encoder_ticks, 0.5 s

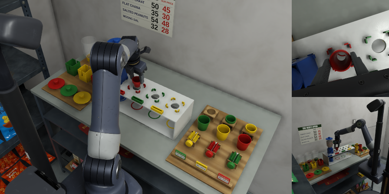R joints -26 35 75 -6 60 29, 545 215 190, 20 0 -98, 0 -100 0, 49. Torso joints 541. Base. Camera -276 -411 1053, 59 41 -69, 58 -82 1
1751,2443,2905,1977,2725,2377,49,541,0,0,2048

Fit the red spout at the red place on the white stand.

1747,2467,2941,1971,2665,2388,44,541,0,0,2048
